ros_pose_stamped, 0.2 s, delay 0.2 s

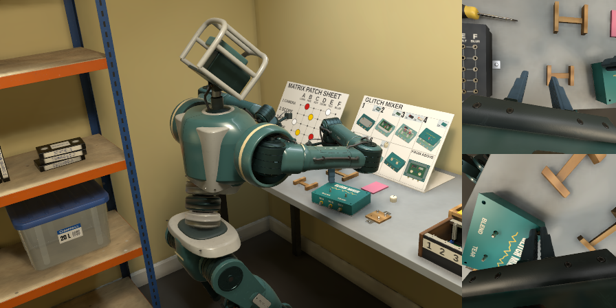R 467 -28 58, 0 2 -100, 57 82 2, 7. L 425 162 114, 45 -9 -89, -18 -98 1, 40. Base. Camera -654 -1226 828, 47 80 -37, 84 -53 -9
right_pose: {position: {x: 0.4666, y: -0.0281, z: 0.0579}, orientation: {x: -0.296, y: -0.955, z: -0.011, w: 0.003}}
right_gripper: {position: 0.0070}
left_pose: {position: {x: 0.4247, y: 0.1618, z: 0.1141}, orientation: {x: 0.968, y: -0.088, z: 0.235, w: 0.024}}
left_gripper: {position: 0.0397}
base: {forward: 0.0000, left: 0.0000, turn_left: 0.000}

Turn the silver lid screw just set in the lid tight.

right_pose: {position: {x: 0.4667, y: -0.0289, z: 0.0588}, orientation: {x: -0.703, y: -0.711, z: -0.003, w: 0.009}}
right_gripper: {position: 0.0000}
left_pose: {position: {x: 0.4246, y: 0.1617, z: 0.1141}, orientation: {x: 0.968, y: -0.088, z: 0.234, w: 0.024}}
base: {forward: -0.0001, left: 0.0001, turn_left: 0.000}
